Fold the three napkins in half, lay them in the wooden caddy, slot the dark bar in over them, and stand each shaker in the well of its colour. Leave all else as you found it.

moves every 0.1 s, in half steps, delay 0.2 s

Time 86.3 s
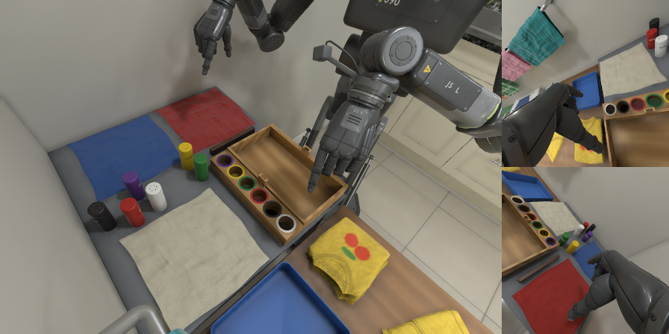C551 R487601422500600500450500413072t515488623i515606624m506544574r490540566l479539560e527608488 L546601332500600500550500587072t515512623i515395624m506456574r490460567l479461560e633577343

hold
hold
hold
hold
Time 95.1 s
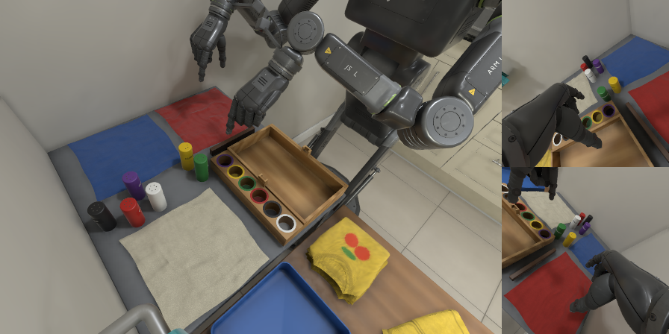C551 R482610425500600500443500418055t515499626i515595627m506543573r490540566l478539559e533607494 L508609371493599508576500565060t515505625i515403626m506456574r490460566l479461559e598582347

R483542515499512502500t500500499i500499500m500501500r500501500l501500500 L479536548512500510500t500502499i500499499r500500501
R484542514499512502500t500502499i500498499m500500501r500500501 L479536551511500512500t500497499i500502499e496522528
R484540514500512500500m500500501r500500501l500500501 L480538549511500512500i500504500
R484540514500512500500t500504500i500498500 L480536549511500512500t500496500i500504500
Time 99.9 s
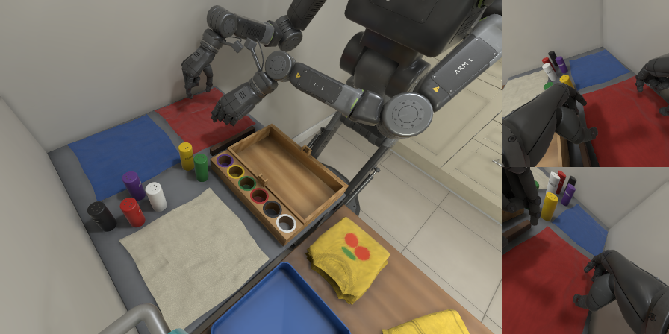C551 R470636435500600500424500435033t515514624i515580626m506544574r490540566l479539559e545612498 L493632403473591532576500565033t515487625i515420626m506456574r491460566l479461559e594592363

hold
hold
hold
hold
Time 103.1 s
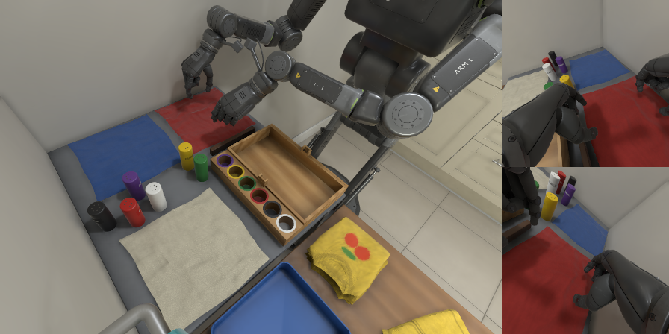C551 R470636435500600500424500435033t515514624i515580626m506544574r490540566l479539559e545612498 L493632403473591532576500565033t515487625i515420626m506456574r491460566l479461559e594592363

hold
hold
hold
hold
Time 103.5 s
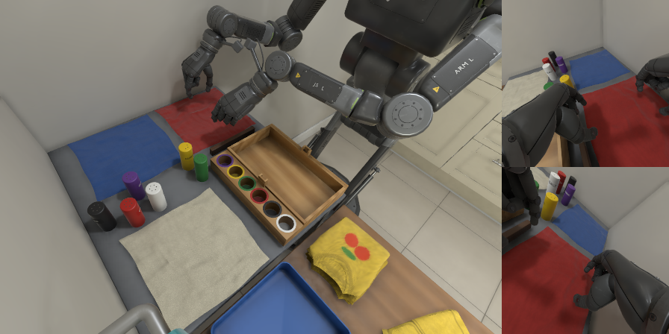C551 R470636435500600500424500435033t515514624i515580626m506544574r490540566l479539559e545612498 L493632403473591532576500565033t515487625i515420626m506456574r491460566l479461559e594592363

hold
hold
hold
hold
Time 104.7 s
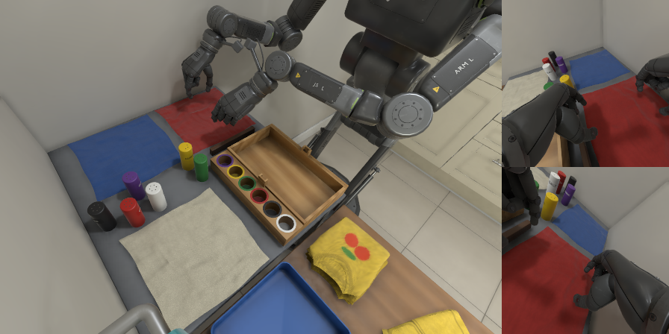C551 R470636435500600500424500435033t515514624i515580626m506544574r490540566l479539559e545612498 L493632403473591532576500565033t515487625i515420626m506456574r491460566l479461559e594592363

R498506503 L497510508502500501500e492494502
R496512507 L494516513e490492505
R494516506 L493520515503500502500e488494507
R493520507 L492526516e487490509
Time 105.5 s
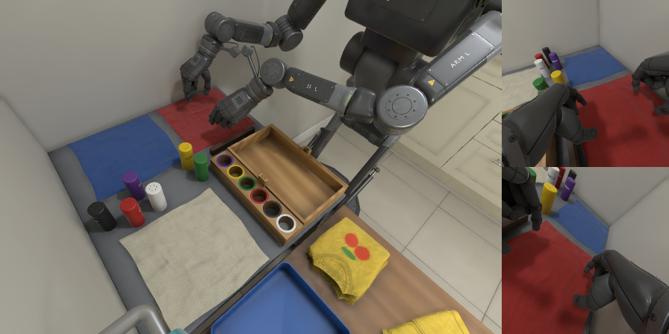C551 R468642436500600500424500435033t515514624i515580626m506544574r490540566l479539559e545612499 L491640407471590534576500565033t515487625i515420626m506456574r491460566l479461559e591589364

R497524505 L496532510e493504519
R497522501 L498532506
R500520500 L500528504
R500514500 L501522503
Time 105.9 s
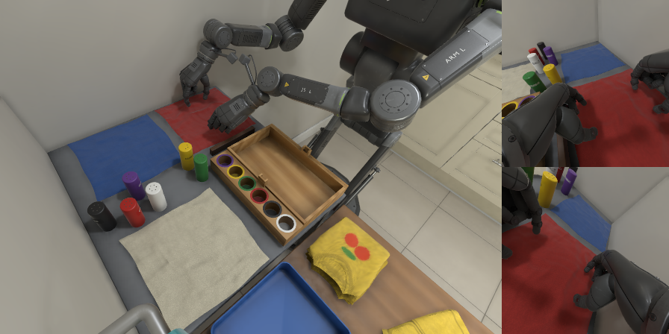C551 R467648438500600500424500435033t515514624i515580626m506544574r490540566l479539559e546612499 L489647410471589535576500565033t515487625i515420626m506456574r491460566l479461559e589589367

R502512501 L503518502
R500508500 L503512499
R502508501 L503508499
R503504499 L503504499
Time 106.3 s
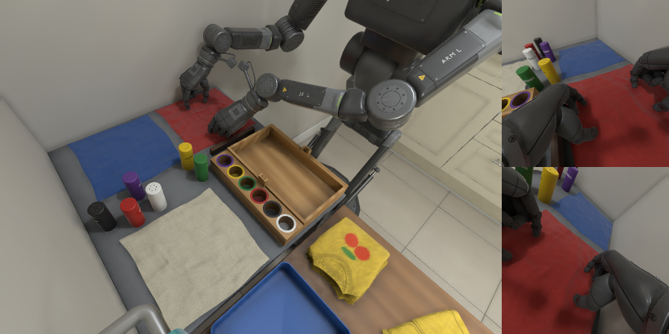C551 R466651438500600500424500435033t515514624i515580626m506544574r490540566l479539559e547612499 L489652410471589535576500565033t515487625i515420626m506456574r491460566l479461559e589590370

R503504499 L503504499
R501504498 L503504499
L503506499
R503502499 Ll500500501
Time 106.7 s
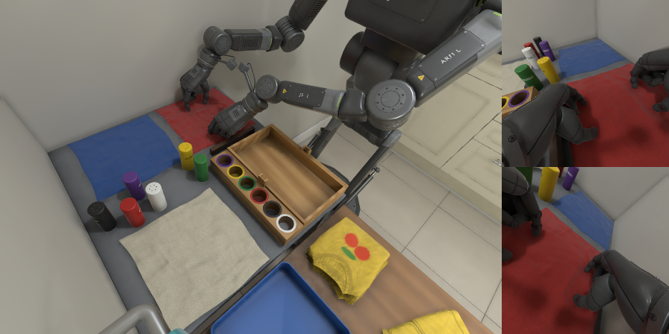C551 R466652438500600500424500435033t515513624i515580626m506544574r490540566l479539559e547612499 L489652410471589534576500565033t515487625i515420626m506456574r491460566l479461559e589591371

Lt499500500
hold
Ll499500500
hold
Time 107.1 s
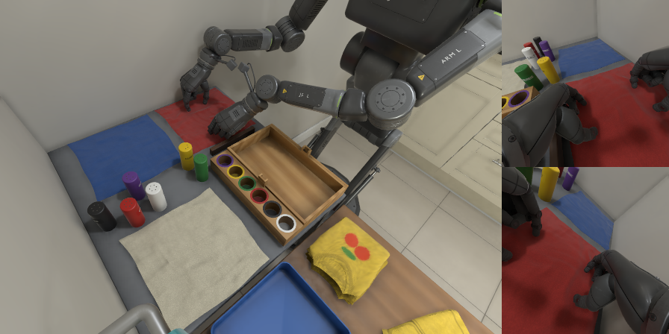C551 R466652438500600500424500435033t515513624i515580625m506544574r490540566l479539559e547612499 L489652410471589534576500565033t516486625i515420626m506456574r491460566l479461560e589591371

hold
hold
hold
hold
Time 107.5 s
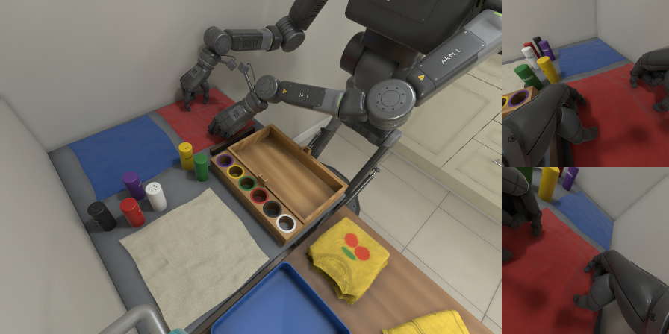C551 R466652438500600500424500435033t515513624i515580625m506544574r490540566l479539559e547612499 L489653410471589535576500565033t516486624i515420626m506456574r491460566l478461560e589591371

Lt498501500
Ll501500501
Rt501499500i499500500
hold
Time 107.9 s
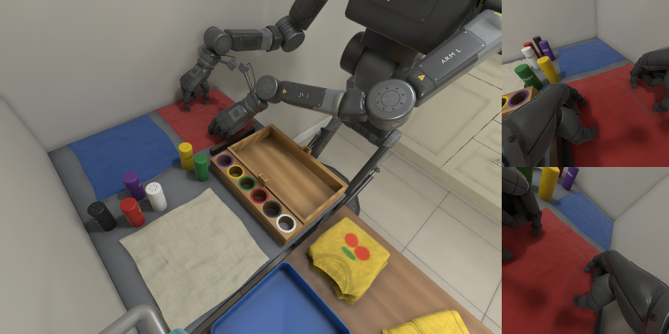C551 R466652438500600500424500435033t515513624i515580625m506544574r490540566l479539559e547612499 L489653410471589535576500565033t515486624i515420626m506456574r491460566l478461560e589591371

hold
hold
hold
Ll500500499
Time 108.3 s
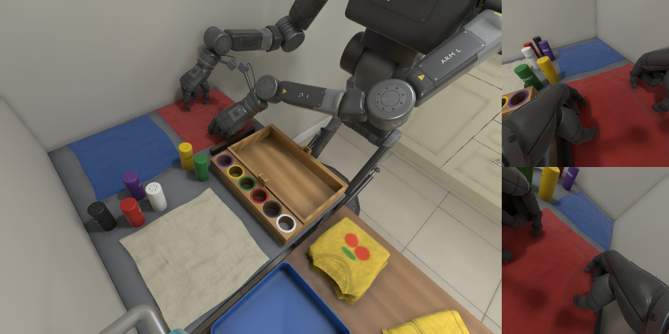C551 R466652438500600500424500435033t515513624i515580625m506544574r490540566l479539559e547612499 L489652410471589535576500564033t515486624i515420626m506456574r491460566l479461560e589591371

hold
hold
Ri500501499
hold
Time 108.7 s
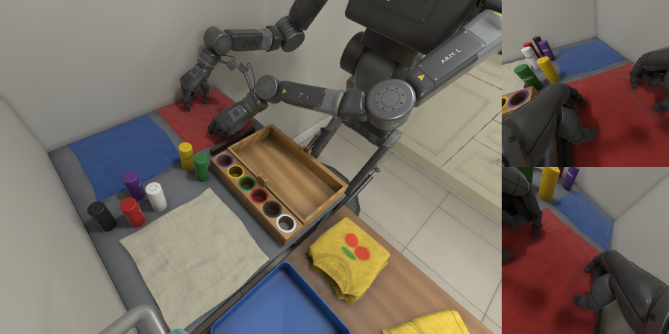C551 R466652438500600500424500435033t515513624i515580625m506544574r490540566l479539559e547612499 L489652410471589535576500564033t515487624i515420626m506456574r491460566l479461559e589591371

Rt502500500
Ri501500500 Ll499500500
hold
Ri500499501
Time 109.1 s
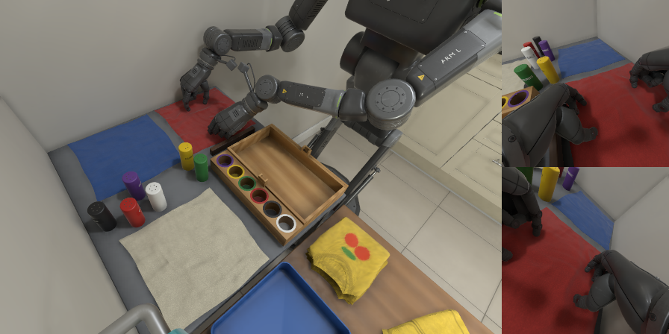C551 R466653438500600500424500435034t515513624i515581624m506544574r490540566l479539559e547612499 L489652410471589535576500564033t515487624i515420626m506456574r491460566l479461559e589591371

R501502498 Lt498502500
hold
hold
Rt501500501i500501500 Ll501499501
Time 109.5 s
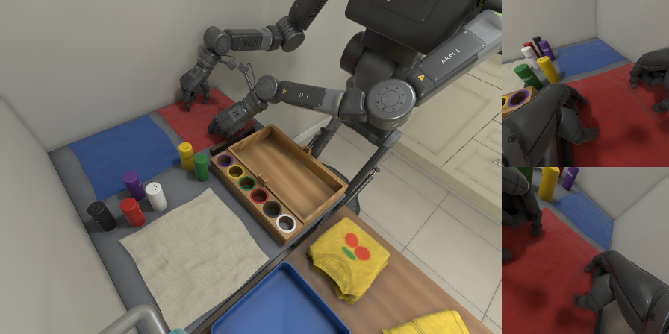C551 R466652438500600500424500435033t515513624i515580625m506544574r490540566l479539559e547612499 L489652410471589535576500565033t515487624i515420626m506456574r491460566l478461559e589591371

hold
hold
hold
hold
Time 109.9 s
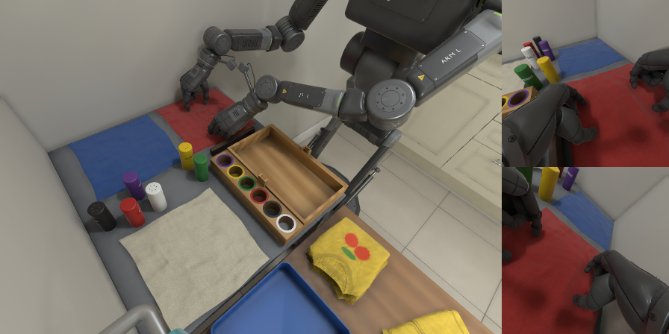C551 R466652438500600500424500435034t515513625i515580625m506544574r490540566l479539559e547612499 L489652410471589535576500565033t515487624i515420626m506456574r491460566l479460560e589591371

hold
Ll500501500
Rt500500499
hold
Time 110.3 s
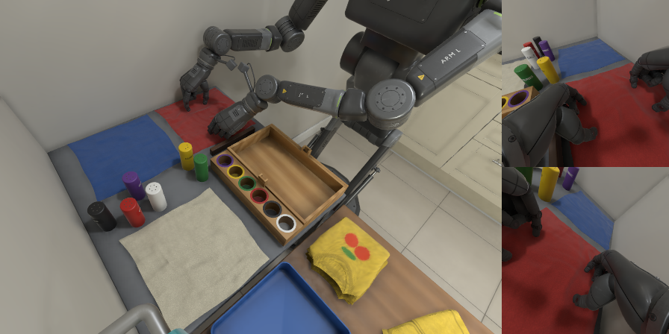C551 R466652438500600500424500435034t516513625i515580625m506544574r490540566l479539559e547612499 L489652410471589535576500565033t515487624i515420626m506456574r491460566l479460560e589591371

hold
hold
Ll499500499
hold
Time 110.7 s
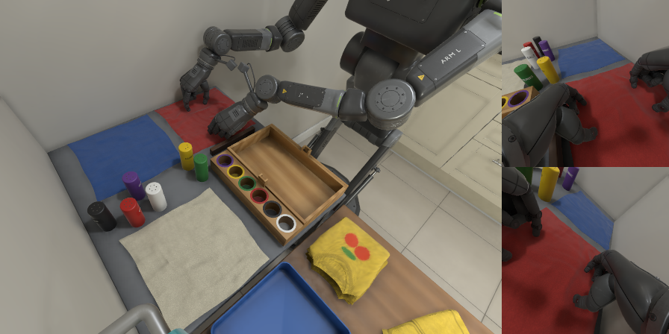C551 R466652438500600500424500435034t515513624i515580625m506544574r490540566l479539559e547612499 L489652410471589535576500565033t515487624i515420626m506456574r491460566l479461560e589591371

Lt498502499
hold
hold
Lt498501500
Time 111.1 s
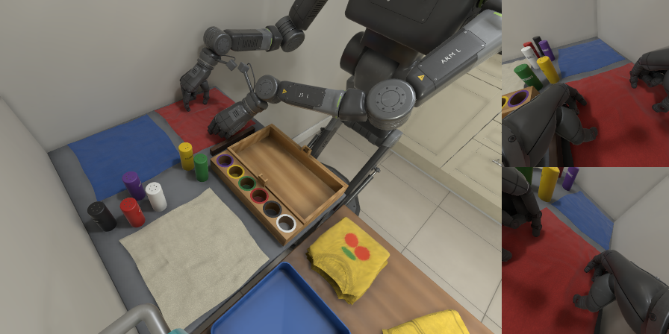C551 R466653438499600500424500435034t515513624i515580625m506544574r490540566l479539559e547612499 L489653410471589535576500565034t515487624i515420625m506456574r491460566l478461559e589591371

Rt499501501 Ll501500501
Lt498501501
hold
Li499499500
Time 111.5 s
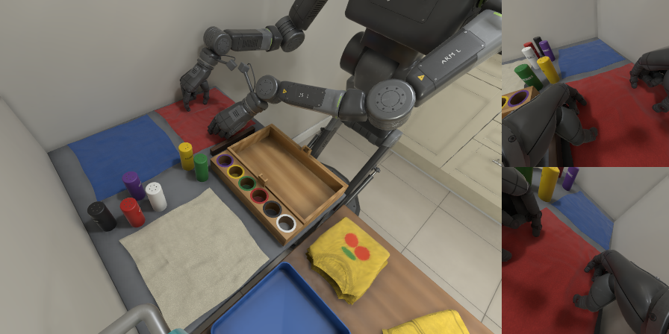C551 R466652438500600500424500435034t515513624i515580625m506544574r490540566l479539559e547612499 L489653410470589535576500565034t515487624i515420625m506456574r491460566l479461560e589591371

Rt500501500
hold
hold
hold
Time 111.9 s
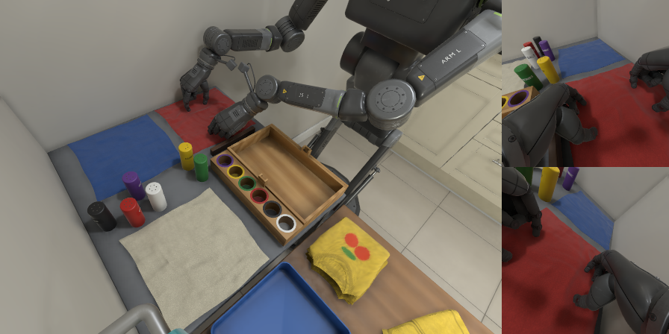C551 R466652438500600500424500435034t515513625i515581625m506544574r490540566l479539559e547612499 L489652410471589535576500565033t515487624i515420626m506456574r491460566l479461560e589591371

hold
Rt500501499
Li501500500
hold
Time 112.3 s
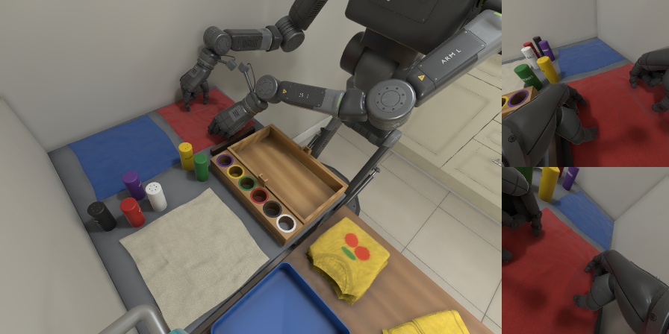C551 R466652438500600500424500435034t515513625i515581625m506544574r490540566l479539559e547612499 L489652410471589535576500565033t515487624i515420625m506456574r491460566l479461560e589591371

hold
hold
Li499500500
hold
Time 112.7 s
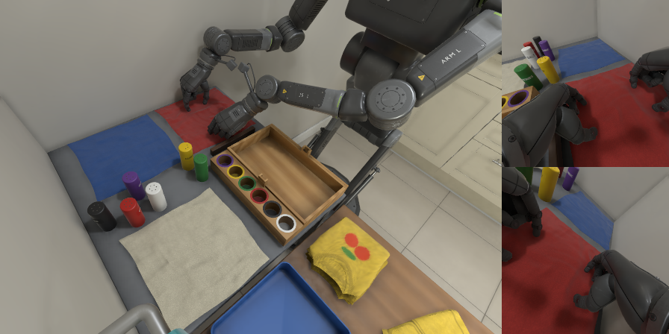C551 R466653438499600500424500435033t515513624i515580625m506544574r490540566l479539559e547612499 L489653410471589535576500565033t515487624i516420626m506456574r491460566l479461560e589591371

Ll500500499
Rt500500501
hold
hold
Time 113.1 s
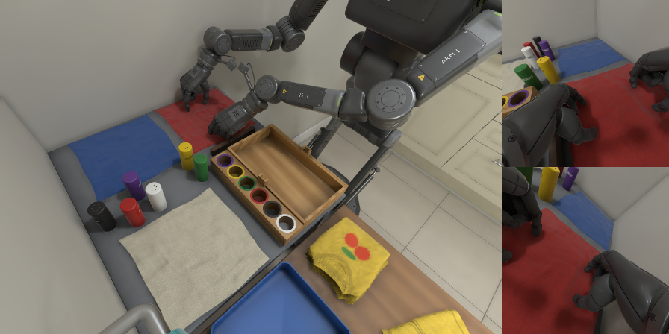C551 R466653438499600500424500435033t515513624i515580625m506544574r490540566l479539559e547612499 L489652410471589535576500565033t515487624i515420626m506456574r491460566l479461559e589591371

hold
Ll500500501
hold
hold
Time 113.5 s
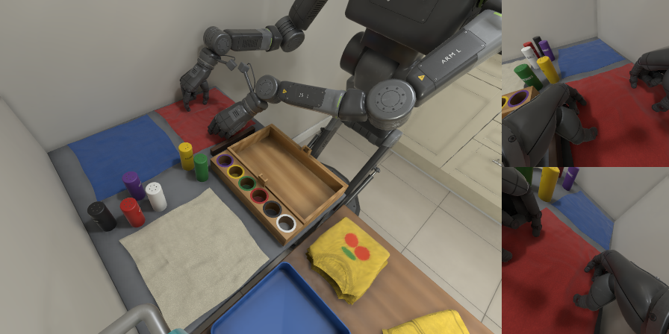C551 R466652438500600500424500435033t515514625i515581625m506544574r490540566l479539559e547612499 L489652410471589535576500565033t515487624i515420626m506456574r491460566l479461559e589591371

hold
hold
hold
Rt500499500
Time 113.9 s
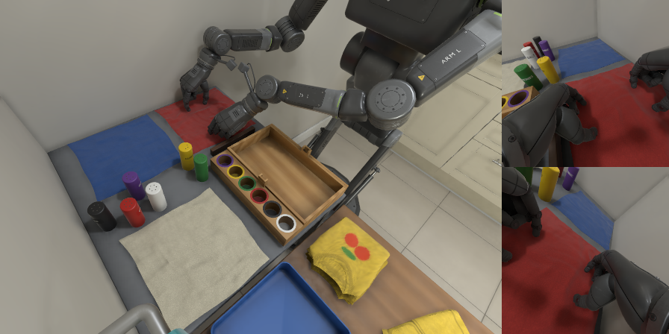C551 R466652438500600500424500435033t515514625i515581625m506544574r490540566l479539559e547612499 L489652410471589535576500565033t515487624i515420626m506456574r491460566l479461560e589591371

hold
Rt500499499
hold
hold
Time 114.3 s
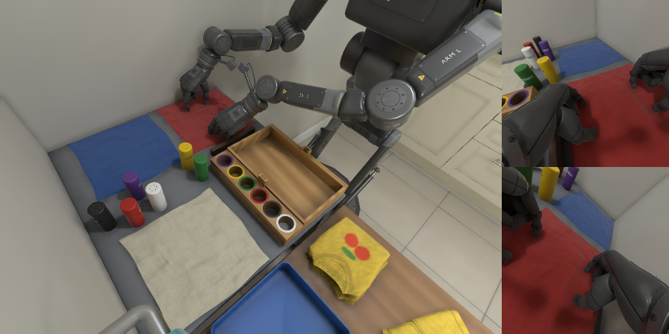C551 R466652438500600500424500435033t515514625i515581625m506544574r490540566l479539559e547612499 L489652410471589535576500565033t515487624i515420626m506456574r491460566l479461560e589591371

hold
Lt497502500i500500499
Rt500502501i500498500 Lt498499500i500502500
R502502501500500500500t500507500i500494499m500500499 Lt500494500i501506500m500500499l500500499
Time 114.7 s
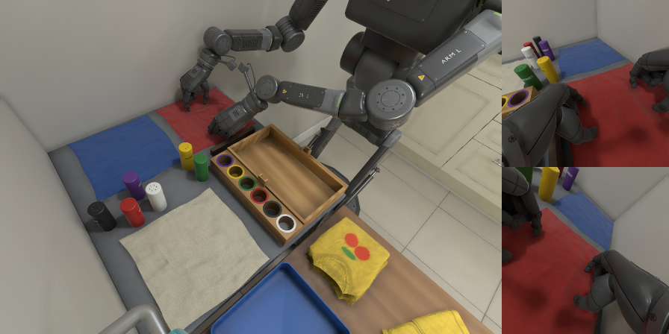C551 R466653438499600500424499435034t515513624i515580625m506544574r490540566l479539559e547612499 L489652410471589535576500565033t515487624i515420625m506456574r491460566l479461560e589591371

R502502501499500502500t501515499i501486499m500500497r500500498l500500498 L503506499496498502500t500486499i501513499m500500497r499500497l500500497
R502504501t502527495i503476495r500500497 Lt501476496i502522496
Rt502530493i503476494m500500497r500500497l501500497 Lt502471494i503523494m500500497r500500497l501500497
Rt499492501i498511502m500500502r500500502l500500502 L498506496499500502500t499505500i499490501m500500502r500500502l500500502
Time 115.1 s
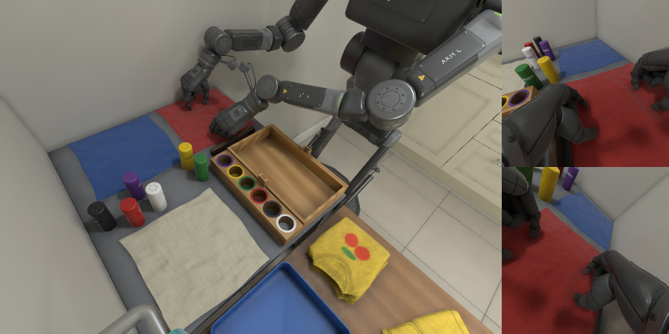C551 R467652438499600500424499435023t515519624i516570624m506544572r490540565l479539558e547612499 L489652411470589534576501565025t516483624i516430625m506456572r490460564l479461558e589591371

Rr500500502l500500502 Lt498518503r500500502l500500502
Rt498476504i497520503r500500502 Lt498524504r500500502
R504502500t499482502i499512501m500500501r500500501l500500501 Lt497520502i499492501m500500501r500500501l500500501
R502498501500500500500t500485501i500505500 L502498501t496517501
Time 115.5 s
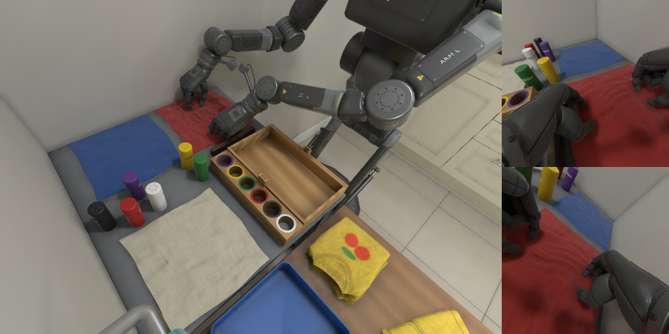C551 R466653438498600499424498435017t515525623i515571625m506544573r490540565l479539559e547612499 L489653410469589534576502565016t517474623i516427625m506456573r490460565l478461559e589591371

Rt500487501i500499500 Lt495516500i499499500
Lt495512500i500501500
Ri500498500 Lt496507500
Rt500497500 Lt496504500
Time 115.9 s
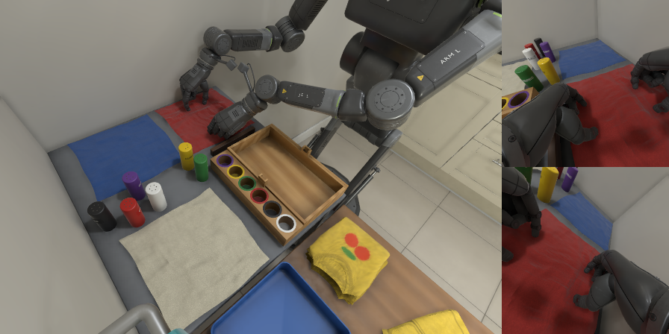C551 R466652438498600499424498435033t515512625i515578625m506544574r490540566l479539560e547612499 L488652410470589534576501565033t516488624i515423625m506456574r490460566l478461559e589591371

Rt500499500 Lt496502500
Rt501500500 L504502500t497501500
Rt500501500 Lt497499500
R503500499t500502500 Lt497498500
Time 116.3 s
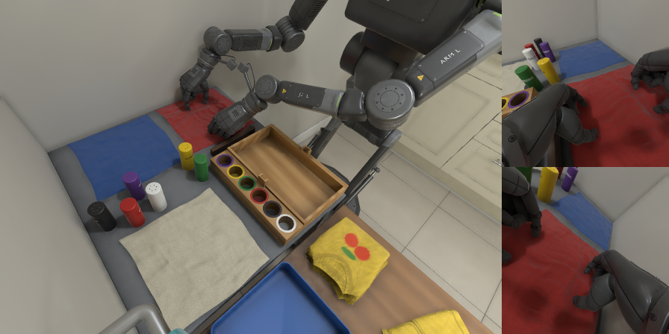C551 R466652438498600499424498435034t515511625i515577625m506544574r490540566l479539560e547612499 L488652410469589534576501565034t515489625i515424625m506456574r490460566l478461559e589591371

Rt500503500 Lt497497500
Rt500504500
Rt501505499 Lt497496499
Rt501505499 Lt497495499
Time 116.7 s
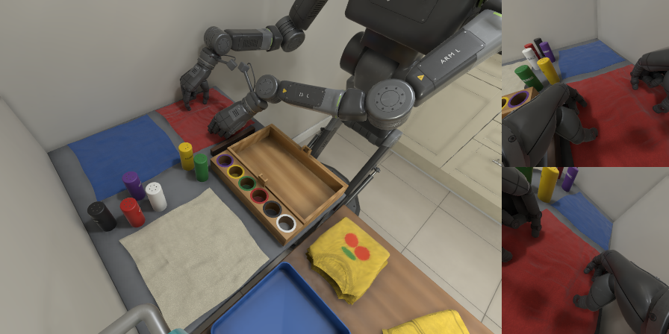C551 R466652438499600499424498435032t515512625i515577625m506544574r490540566l479539560e547612499 L489652410470589534576501565032t515488625i515424625m506456574r490460566l478461559e589591371

Rt501505499
Rt500504500 Lt497494499
Rt500504500
Lt498493500
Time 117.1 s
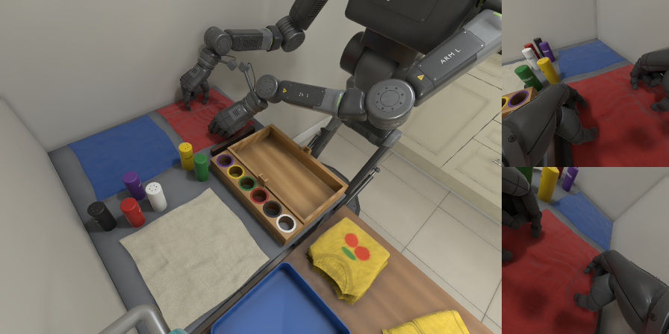C551 R466652438499600499424498435029t515516624i515577625m506544574r490540566l479539560e547612499 L489652411470589534576501565031t514487624i515424625m506456574r490460566l478461559e589591371

hold
Lt498494500
Lt498494499
Lt499493499
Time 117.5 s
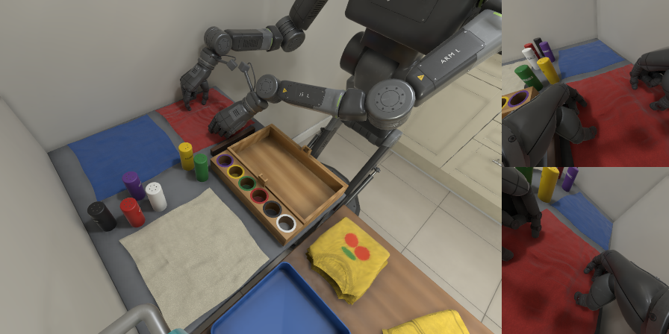C551 R466652438499600499424498435027t515518624i515577625m506544574r490540566l479539560e547612499 L489652411470589534576501565029t514485625i515424625m506456574r490460566l478461559e589591371

hold
hold
hold
hold
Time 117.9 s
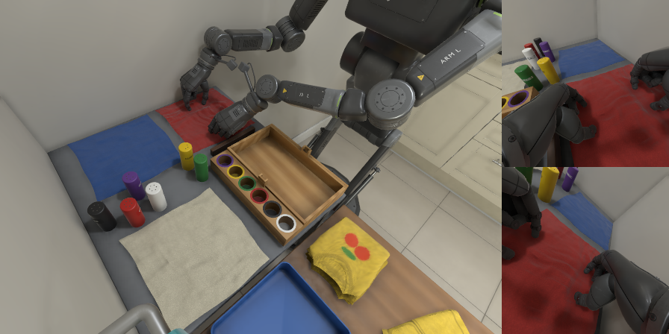C551 R466652438499600499424498435027t515518624i515577625m506544574r490540566l479539560e547612499 L489652411470589534576501565027t515482624i515424625m506456574r490460566l478461559e589591371

hold
Rt500501501 Lt499496500
hold
Rt501501501
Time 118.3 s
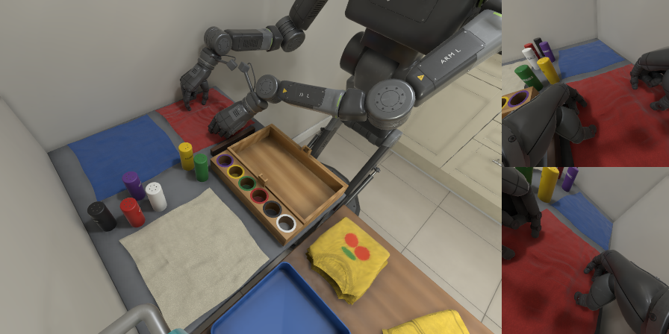C551 R466652438499600499424498435027t515518624i515577625m506544574r490540566l479539560e547612499 L489652411470589534576501565027t515482624i515424625m506456574r490460566l478461559e589591371

Rt501501500
Lt499497500
hold
hold
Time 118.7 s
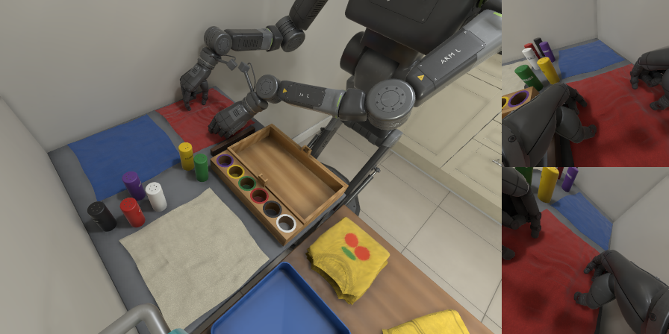C551 R466652438499600499424498435027t515518625i515577625m506544574r490540566l479539560e547612499 L489652410470589534576501565027t515482624i515424625m506456574r490460566l478461559e589591371

hold
Rt500500499
hold
hold
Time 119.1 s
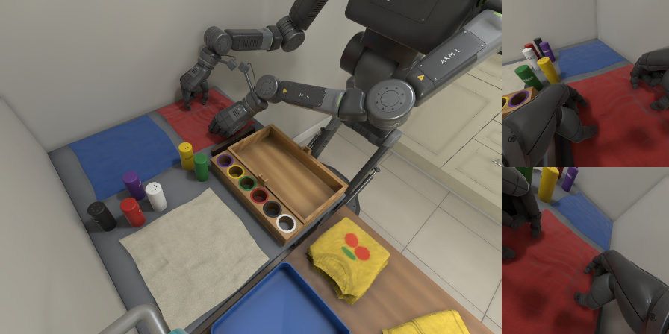C551 R466652438499600499424498435027t515518625i515577625m506544574r490540566l479539560e547612499 L489652410470589534576501565027t515482625i515424625m506456574r490460566l478461559e589591371

Lt499498499
hold
hold
hold
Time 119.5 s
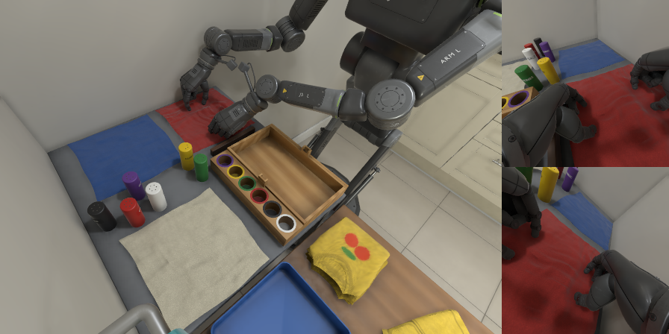C551 R466652438499600499424498435027t515517624i515577625m506544574r490540566l479539560e547612499 L489652410470589534576501565027t515482624i515424625m506456574r490460566l478461559e589591371

hold
hold
Rt500500501 Lt499498500
hold
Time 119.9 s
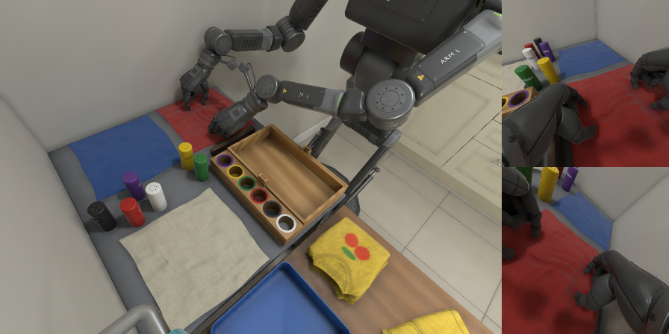C551 R466652438499600499424498435027t515517624i515577625m506544574r490540566l479539560e547612499 L489652410470589534576501565027t515483624i515424625m506456574r490460566l478461559e589591371

hold
hold
hold
Rt501500500
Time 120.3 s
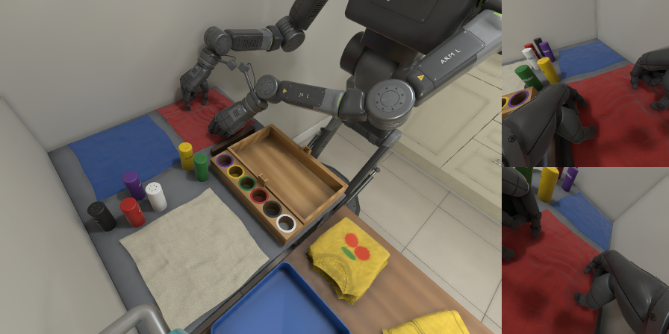C551 R466652438499600499424498435027t515517625i515577625m506544574r490540566l479539560e547612499 L489652410470589534576501565027t515483624i515424625m506456574r490460566l478461559e589591371

Lt499498501
hold
hold
hold
